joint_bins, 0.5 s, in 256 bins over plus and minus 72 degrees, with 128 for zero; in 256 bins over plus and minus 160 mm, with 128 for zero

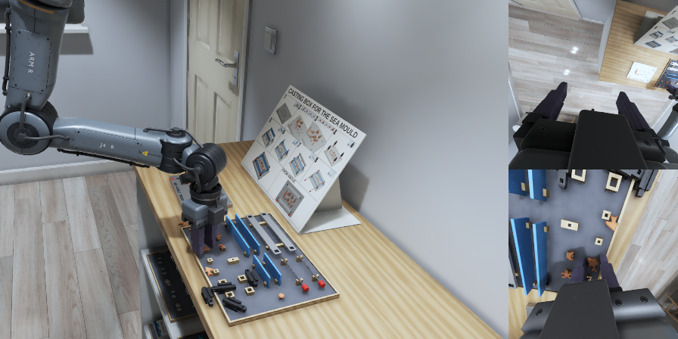R joints -19 -8 11 104 31 -83 22, 288 -318 31, 0 0 -100, -91 -41 0, 27. L joints 153 49 -142 106 -83 35 131, 440 374 555, 0 0 -100, 0 -100 0, 94. Torso joints 726. Base. Camera -6 -1152 665, 39 81 -44, 91 -40 8

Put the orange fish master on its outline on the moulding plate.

128 128 128 128 128 128 128 70 128 128 128 128 128 128 128 255 128 128 128 128
